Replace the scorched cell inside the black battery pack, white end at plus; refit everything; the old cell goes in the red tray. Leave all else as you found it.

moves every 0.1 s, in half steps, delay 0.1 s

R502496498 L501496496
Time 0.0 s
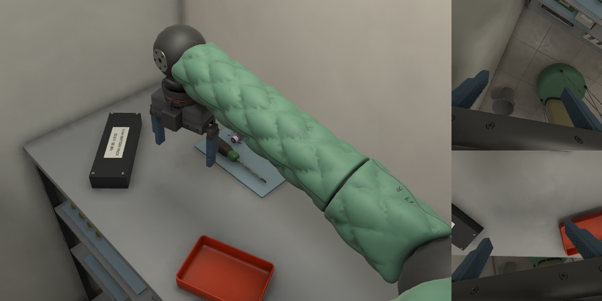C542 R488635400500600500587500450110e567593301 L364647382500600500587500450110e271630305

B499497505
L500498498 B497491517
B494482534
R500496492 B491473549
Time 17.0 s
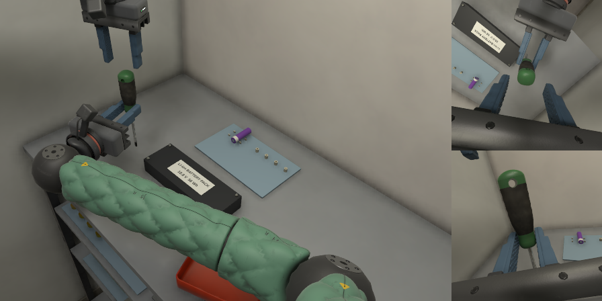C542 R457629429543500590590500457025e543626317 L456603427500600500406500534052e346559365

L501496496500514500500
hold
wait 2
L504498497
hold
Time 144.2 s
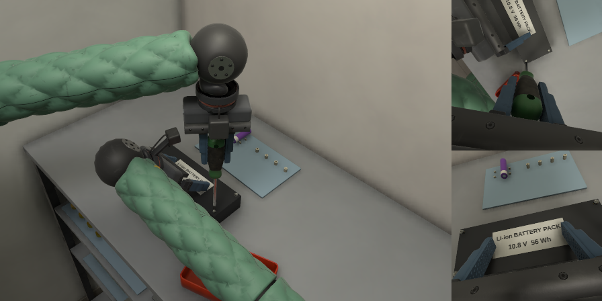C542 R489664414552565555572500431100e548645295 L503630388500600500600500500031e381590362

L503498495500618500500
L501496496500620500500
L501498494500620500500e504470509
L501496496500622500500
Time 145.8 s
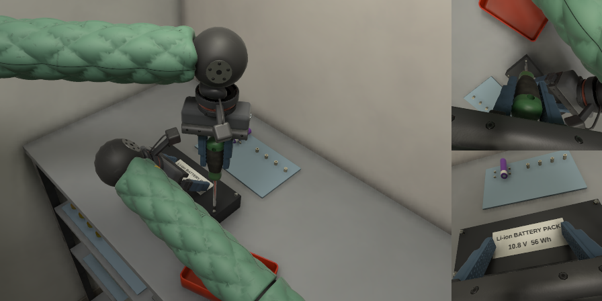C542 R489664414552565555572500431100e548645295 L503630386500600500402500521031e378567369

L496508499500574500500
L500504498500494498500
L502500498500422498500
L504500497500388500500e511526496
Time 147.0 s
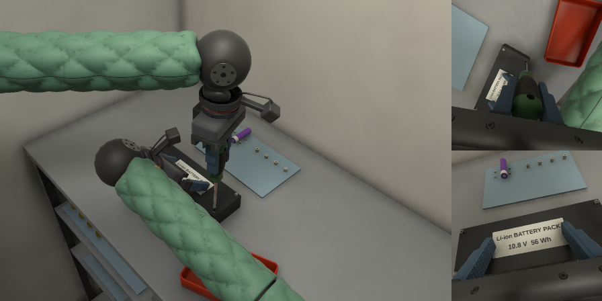C542 R489664414552565555572500431100e548645295 L504631387500600500463500407031e380574367

L498500502502380500500e509532492
L498500502502382500500
L496500503502384500500
L494500503500382498500e506536489
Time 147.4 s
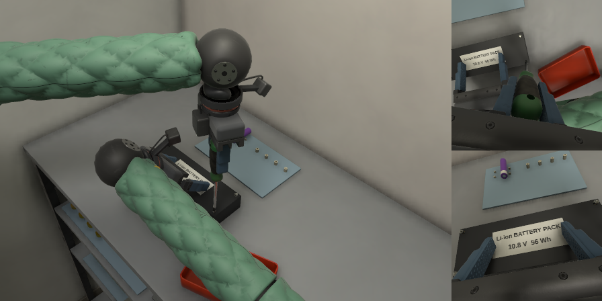C542 R489664413552565555572500431100e548645295 L505631387500600500544501410031e381580366

L494500503500382498500
L494500501500380500500
L494500499500384500500e508536488
L494500499500382500500
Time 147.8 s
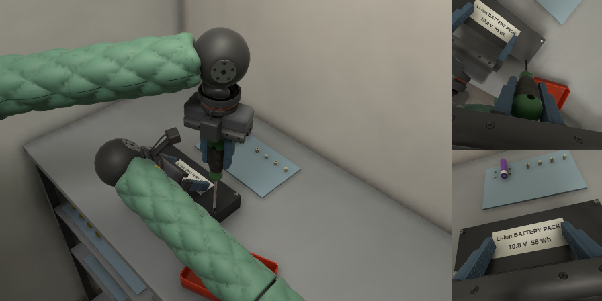C542 R489664414552565555572500431100e548644295 L504631388500600500596500473031e381587363

L493500497500384500500
L493500497500384500500
L493500495500382498500e511544482
L495500495500392500500
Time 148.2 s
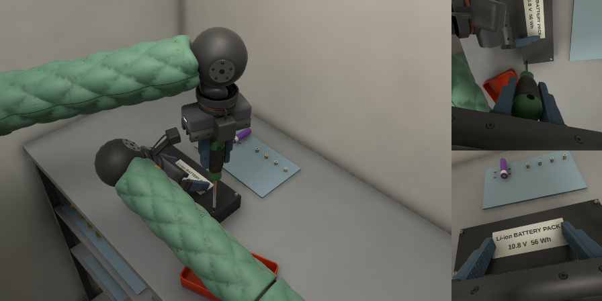C542 R489664413552565555572500431100e548645295 L503631388499600500585501552031e382595360

L497500496500432500500
L497500496500474500500
L498500498
hold
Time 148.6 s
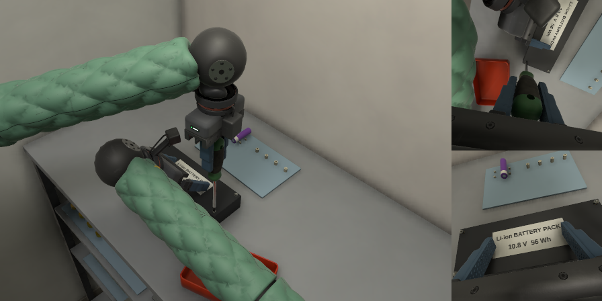C542 R489664413552565555572500431100e548645295 L502631388499600500557500582031e383600358

L498498498
L498490498e499486506
L498484498500510498500e495464517
L500484498500544500500e492444524
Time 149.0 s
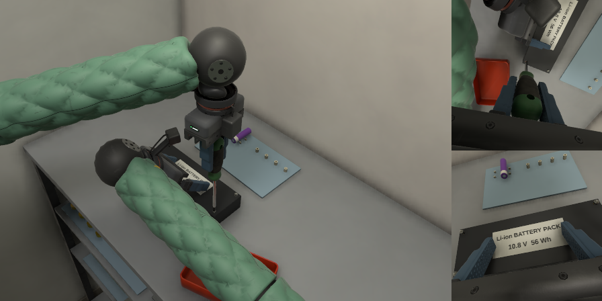C542 R489664414552565555572500431100e548645295 L502630388500600500557500582031e383599358

L500490500500576500500e496452519
L502496500500598500500e501462514
L502498500500610500500
L504496499500618500500
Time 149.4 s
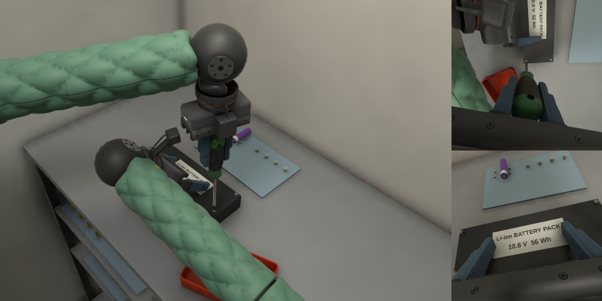C542 R489664413552565555572500431100e548645295 L503629388500600500592500540031e381590362

L504496499500622500500e504464511
L504498499500622500500
L502498498500618500500
L501498496498620500500e506472509
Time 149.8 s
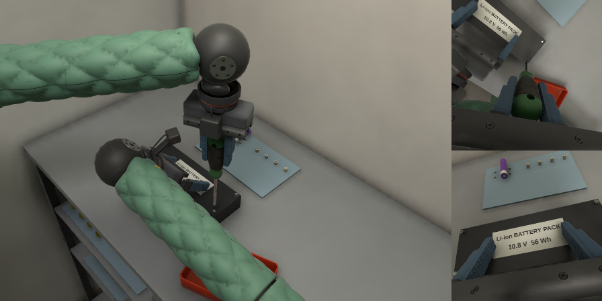C542 R489664414552565555572500431100e548644295 L504629388500600501590500456031e380582365

L501498494498620500500
L501496496500620500500
L500498492500620500500e503476506
L499496494500620500500e501472506
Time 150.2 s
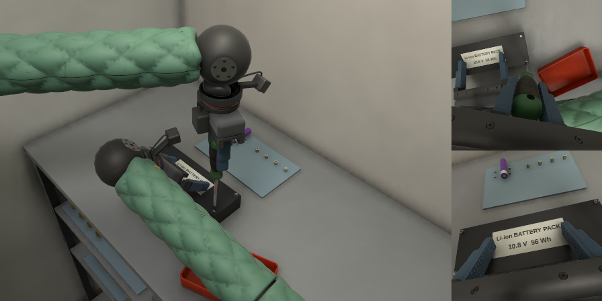C542 R489664414552565555572500431100e548645295 L505630387500600500527500404031e380576366

L497496494500618500500
L497498494500616500500
L495498495500614500500
L495498495500614500500e501480504
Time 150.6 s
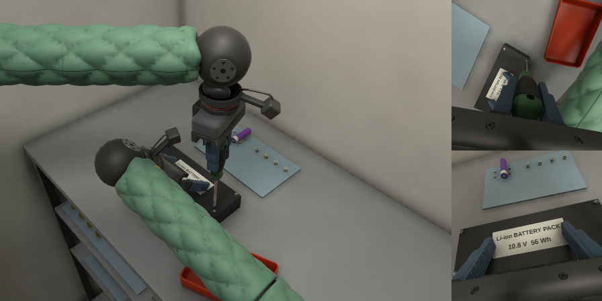C542 R489664413552565555572500431100e548645295 L504630387500600500446500416031e380571368

L495498495500614500500
L495498497500616500500
L493498497500614500500e498486502
L493498497500616500500
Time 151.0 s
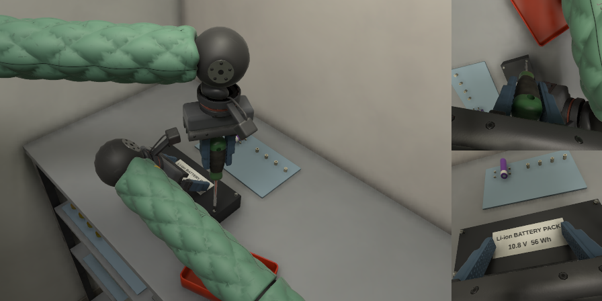C542 R489664414552565555572500431100e548645295 L504630386500600500402500481031e379567369

L494498499500614500500
L496502499500604500500e504492501
L496506501500570500500
L500504498500494500500
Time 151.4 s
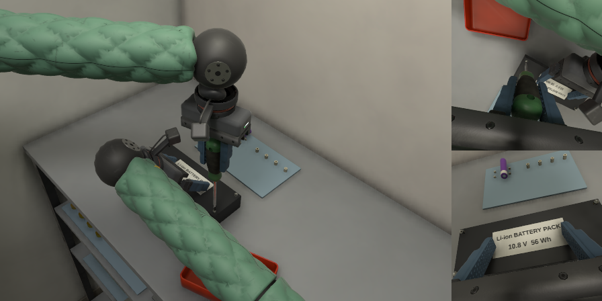C542 R489664414552565555572500431100e548645295 L503631386500600500416500554031e378563369

L502502498500422498500
L504500497502388498500e507524497
L504500497500382498500
L504500499500382498500
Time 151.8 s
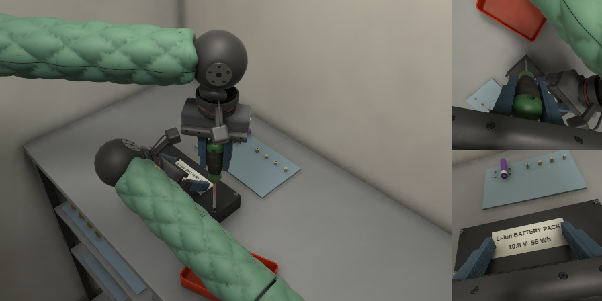C542 R489664413552565555572500431100e548645295 L503631386500600500400500495031e379566369

L504500499500382498500e505526495
L504500501502382500500
L502500502502380500500
L501500504500378498500
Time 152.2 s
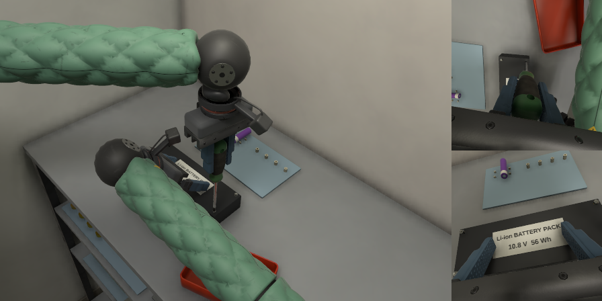C542 R489664414552565555572500431100e548645295 L504631386499600500428500430031e380569368

L499500504500380498500e505530493
L499500504502382498500
L499500504502380500500
L496500503502382500500e507532493
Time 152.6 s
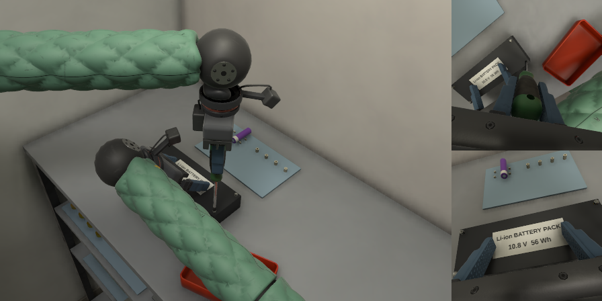C542 R489664414552565555572500431100e548644295 L505631387500600500504500400031e380574367

L496500503502382500500
L494500503500384498500
L494500503500382498500e504532491
L494500501500382500500
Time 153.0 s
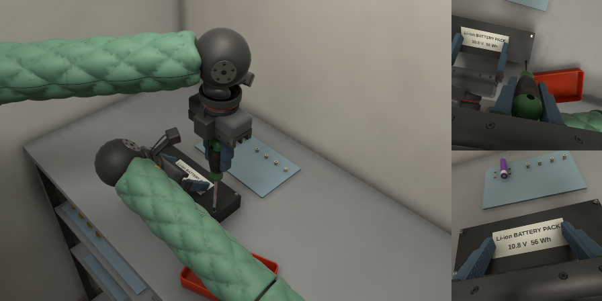C542 R489664413552565555572500431100e548645295 L504631388500600500577500437031e380580365

L494500499500384500500
L494500499502382500500
L493500497500380500500e505542485
L493500497500384500500
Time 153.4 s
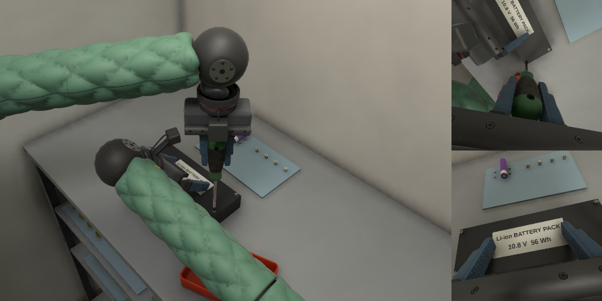C542 R489664413552565555572500431100e548645295 L503631388499600500599501515031e381587363

L493500495500384498500e505538485
L495500495500392498500
L497500496500436500500
L498500498500476500500
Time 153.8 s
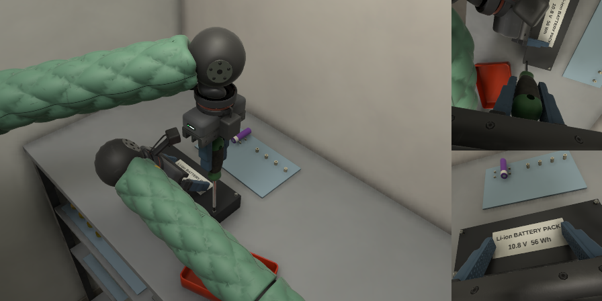C542 R489664414552565555572500431100e548644295 L502631388500600500561500580031e381594360

L498500498
hold
L500498498
L500490498
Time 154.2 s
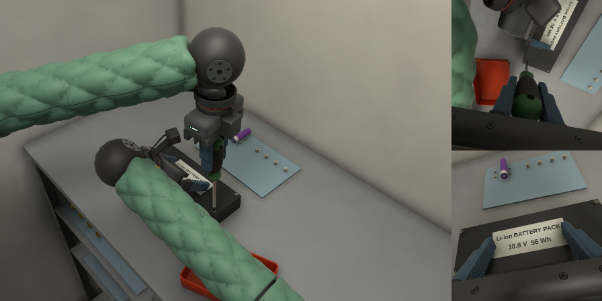C542 R489664413552565555572500431100e548645295 L502631388500600500557500582031e381595360

L500484498500512500500
L500484498500552500500
L500492500500594500500e501466514
L502496502500616500500e499458516
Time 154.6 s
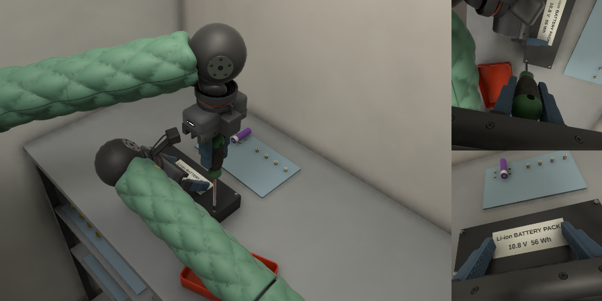C542 R489664414552565555572500431100e548645295 L503629388500600500574500567031e381594361

L504498499500622500500
L504496499500620500500
L504498497500622500500e504464511
L502498498500622500500
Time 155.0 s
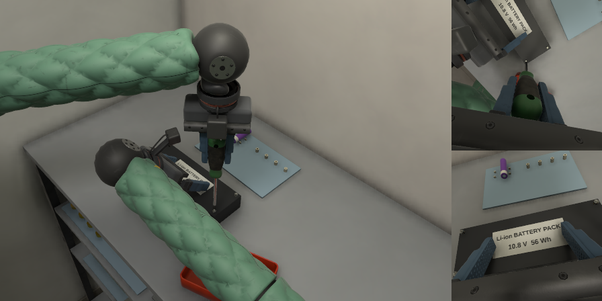C542 R489664414552565555572500431100e548645295 L504629388500600500599500488031e381586364

L501496496500620500500
L501498496498622500500
L501498494500620500500e508472509
L501496494500620500500
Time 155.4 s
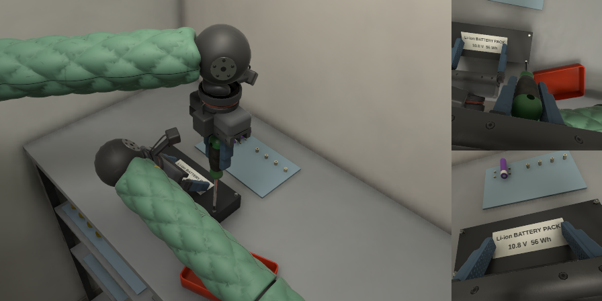C542 R489664413552565555572500431100e548645295 L504630388500600500556500417031e380579366

L499496494500620500500
L497498494500620500500e503476506
L497498494500618500500
L497496494500616500500
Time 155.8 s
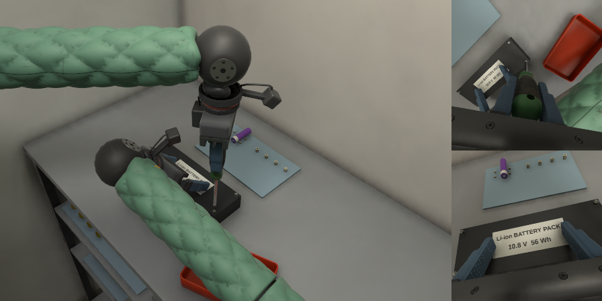C542 R489664414552565555572500431100e548645295 L504630387500600500475500403031e380573367

L495498495500614500500
L495498495500612500500e501482504
L493498497500616500500
L495496497500616500500
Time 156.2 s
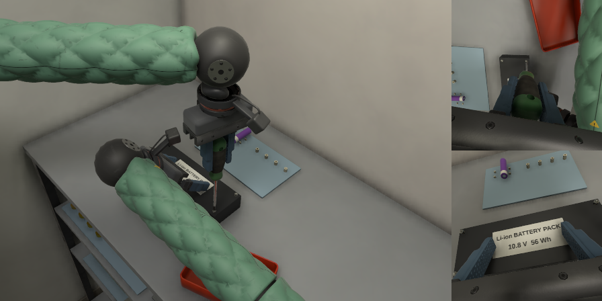C542 R489664413552565555572500431100e548645295 L504630386500600500408500461031e379567369

L493498497500616500500e500486502
L493498497500616500500
L494500499500610500500
L496506499500596500500e504494501
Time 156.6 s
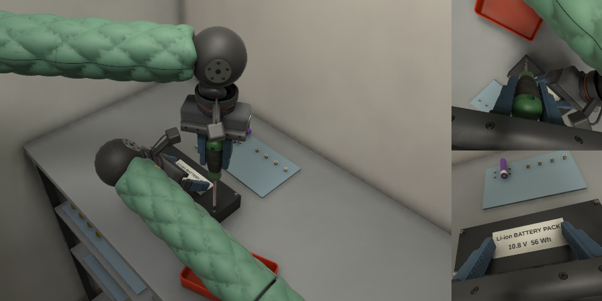C542 R489664414552565555572500431100e548645295 L503630386500600500405500532031e378564369

L498506500500532500500
L502502498500452500500
L504500497500400500500
L504500497502384498500e507522497
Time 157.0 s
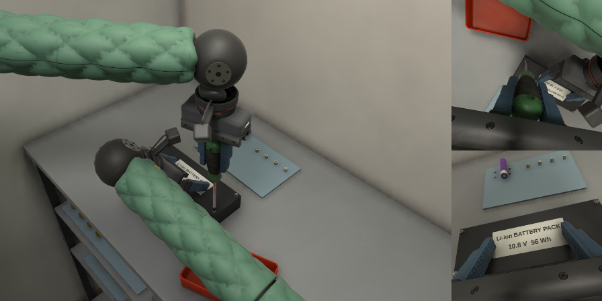C542 R489664413552565555572500431100e548645295 L503631386499600500407500536031e379564369

L504500497502380498500
L504500499502382498500
L502500502500380498500
L503500504500382498500e507528495
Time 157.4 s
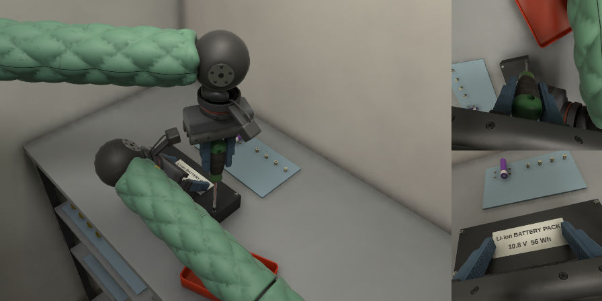C542 R489664413552565555572500431100e548645295 L504631386500600500411500455031e379568368

L502500502500382498500
L500500502502380500500
L498500502502384498500e505530493
L499500504500382498500
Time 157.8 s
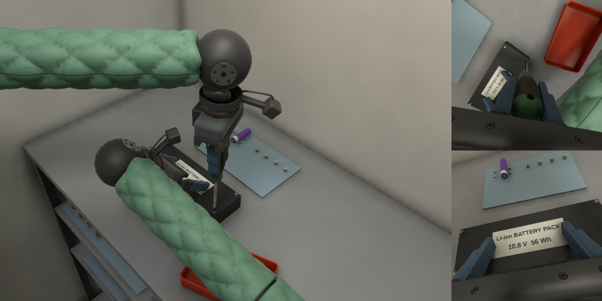C542 R489664413552565555572500431100e548645295 L505631387500600500474500404031e380572367

L497500505500382498500
L496500503500384500500e509532492
L496500503500382500500
L496500501500380500500
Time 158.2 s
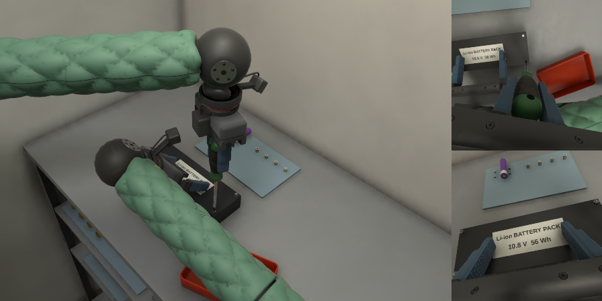C542 R489664413552565555572500431100e548645295 L504631388500600500553500415031e380578366

L494500501500380500500e504534489
L494500501500384498500
L494500499500382498500
L493500497500384500500
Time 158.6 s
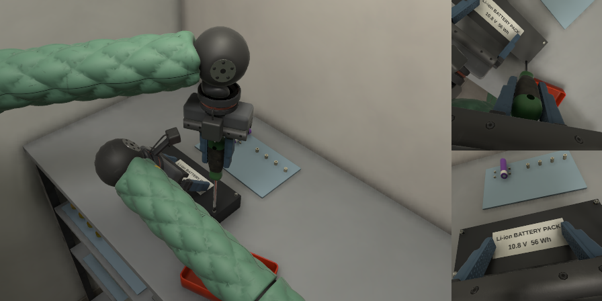C542 R489664414552565555572500431100e548645295 L504631388500600500599500483031e381584364

L493500497500382500500e506538487
L493500495500384498500
L495500495500382498500
L495500495500410500500
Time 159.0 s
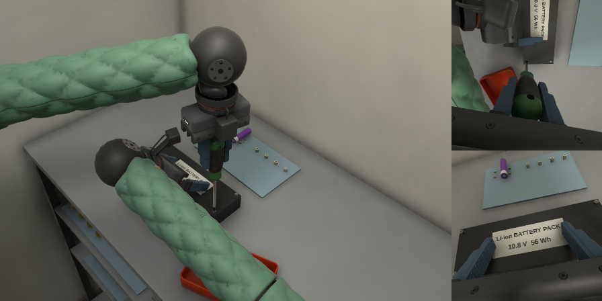C542 R489664413552565555572500431100e548645295 L503631388500600500579500562031e381592362

L497500496500456500500
hold
hold
L500498498
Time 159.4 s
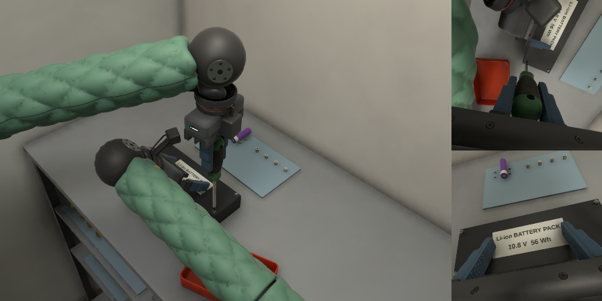C542 R489664413552565555572500431100e548645295 L502631388500600500557500582031e382596360

L500492498
L500484498500508500500e503486506
L500484498500548498500e500472512
L500490500500592500500e499462515
L500496502500616500500e503460516
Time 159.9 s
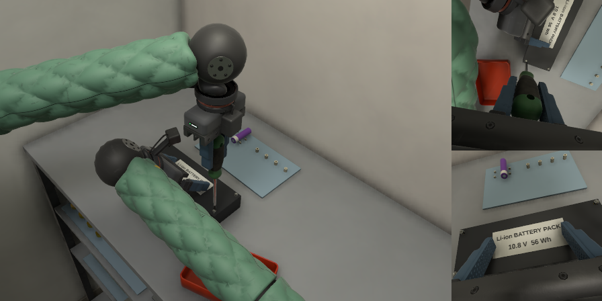C542 R489664414552565555572500431100e548645295 L503629388500600500567500574031e381594361

L502498502500622500500
L502498500500620500500
L504496497500618500500e504466511
L504498497500618500500
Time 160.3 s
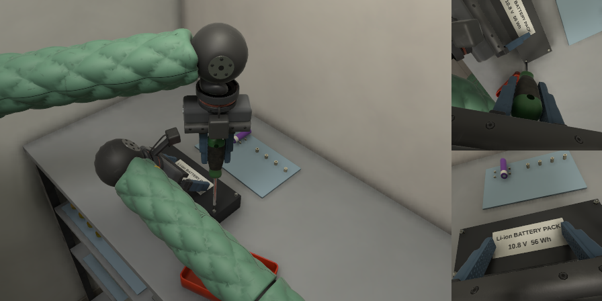C542 R489664414552565555572500431100e548645295 L503629388500600500600500499031e380586364

L504498497500622500500
L501498496500620500500e506470509
L501496494500618500500
L499496494500618500500
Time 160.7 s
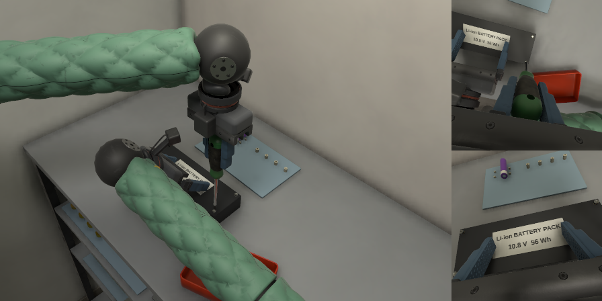C542 R489664414552565555572500431100e548645295 L504630388500600500566500424031e380579366

L499498492500620500500
L499496494500618500500e503476506
L497498494500620500500
L497498494500618502500
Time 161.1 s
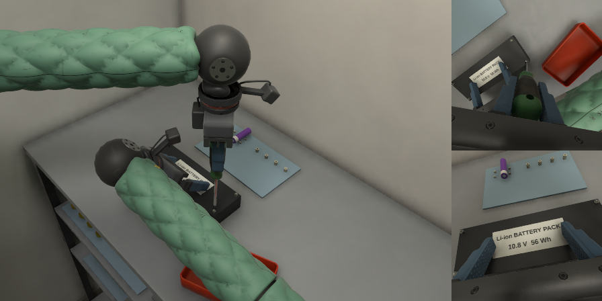C542 R489664414552565555572500431100e548645295 L505629387501600500488500401030e380574367

L495498495500616500500e501482504
L497496494500614500500
L493498497500614500500
L495498497500614500500e503480504
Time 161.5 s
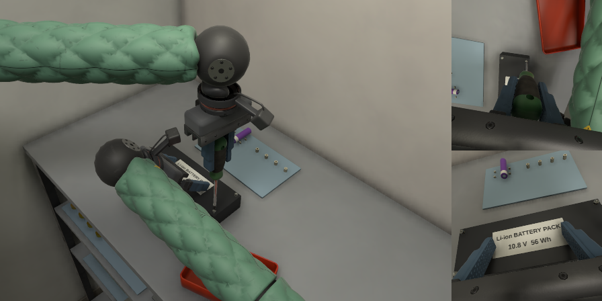C542 R489664413552565555572500431100e548645295 L504630386500600500418500442030e379569368

L494496499500616500500
L493498497500614500500
L494500499500610500500
L496506499500598500500
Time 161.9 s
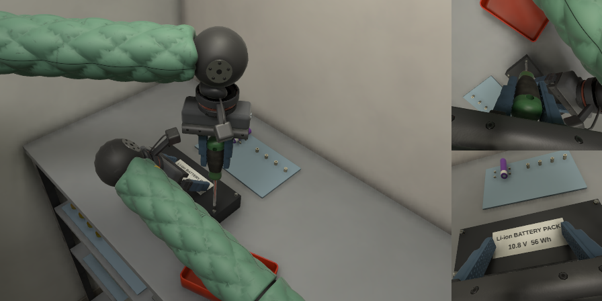C542 R489664414552565555572500431100e548645295 L503630386500600500402500520030e379564369

L498506498500542500500e504502499
L500504498500462498500
L502500498500406498500e506520497
L504500497500388500500
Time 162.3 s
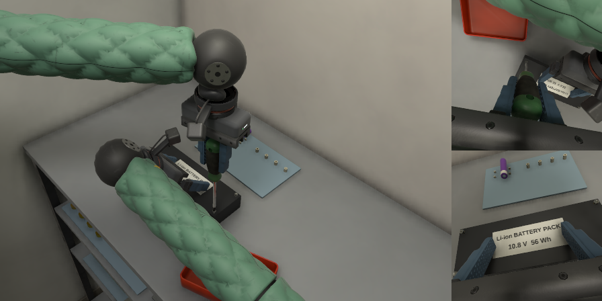C542 R489664414552565555572500431100e548645295 L503631386500600500411500546030e378564369

L504500497500384500500
L504500499500382500500e511524496
L502500500500380498500
L502500502500382498500
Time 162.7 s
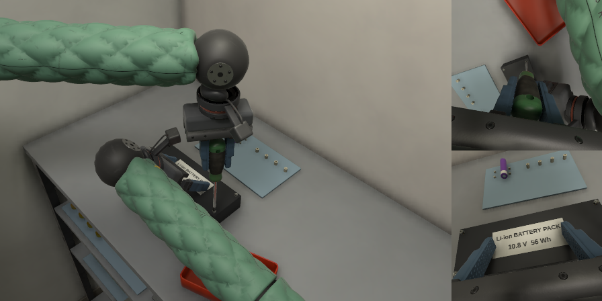C542 R489664414552565555572500431100e548645295 L504631386500600500409500458030e379569368

L502500502500384500500
L502500502500384500500e511528494
L500500502502386500500
L498500502500386498500
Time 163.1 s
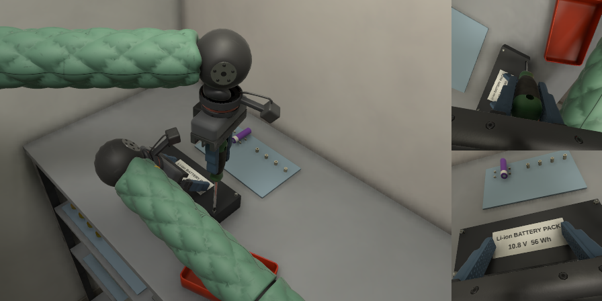C542 R489664414552565555572500431100e548645295 L505631387500600500460500409030e380572367

L496500503500382498500e507532493
L496500503500382498500
L496500503500384500500
L496500503500382500500e506532491
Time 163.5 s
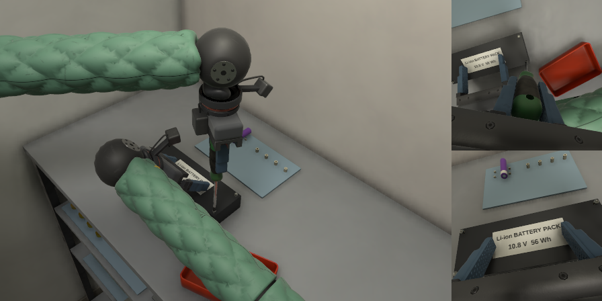C542 R489664413552565555572500431100e548645295 L504631387500600500539500408030e380578366

L494500501500380500500
L494500501500380500500
L494500499500384500500
L496500499500424500500e504524491
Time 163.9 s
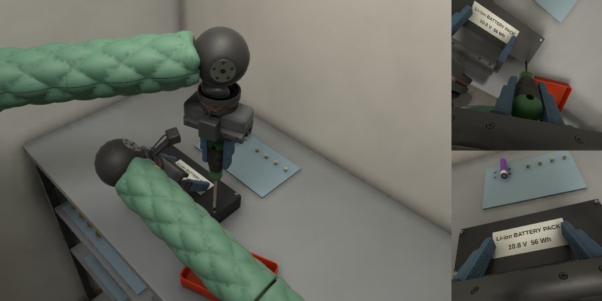C542 R489664413552565555572500431100e548645295 L504631388500600500595500469030e381584364

L495500497500466500500
L498500498
L498500498500500500500
hold
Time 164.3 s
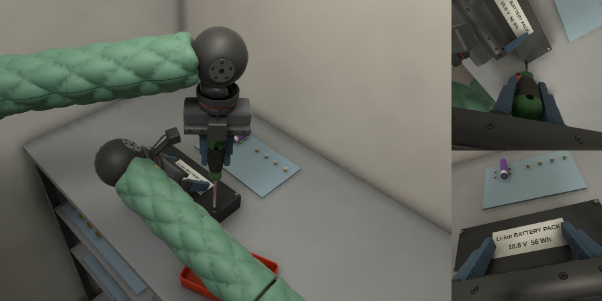C542 R489664413552565555572500431100e548645295 L503631388500600500600500503030e381587363

L498492498
L500482498
R499506496 L500472498
R499498494 L500468500
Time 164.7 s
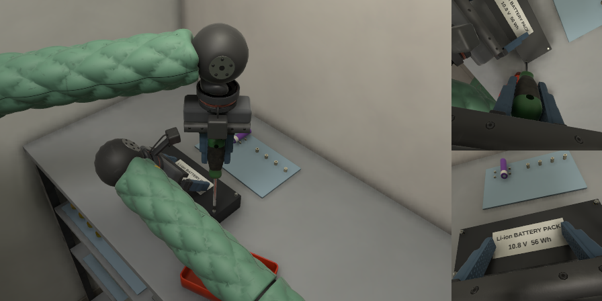C542 R489664414552565555572500431100e548645295 L503629388500600500600500503030e381586363

R489480486 L515472513
R476462472500500500460 L534478528
R466448451502496500460 L543482535504502499500
R467448435502490498460e513500491 L539484535506502499500
